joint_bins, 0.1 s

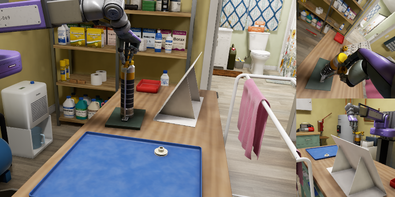R joints -5 98 94 35 -85 -70, 629 163 285, 0 0 -100, 24 97 0, 19, tips 14 30 122, 24 64 122, 5 64 122, -7 29 65, -17 31 57. Torso joints 705. Base. Camera 908 -838 503, -17 92 -34, 98 19 5

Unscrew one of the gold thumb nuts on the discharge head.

126 129 116 119 144 154 54 128 128 128 128 128 128 128 128 128 128 128 128 128 128 128 128 128 128 128
